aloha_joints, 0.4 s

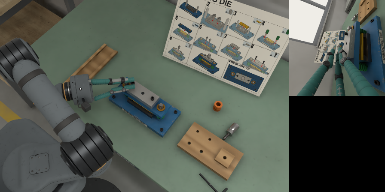R joints 40 -119 63 116 -93 102 -2, 465 10 143, 76 -65 -10, -60 -63 -50, 16. Torso joints 781. Camera 111 -365 970, 36 32 -88, 61 -79 -4
[0.707, -2.077, 1.107, 2.031, -1.615, 1.774, -0.033, 0.12, 0.781]

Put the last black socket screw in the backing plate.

[0.706, -2.076, 1.138, 2.015, -1.611, 1.762, -0.015, 0.00, 0.781]
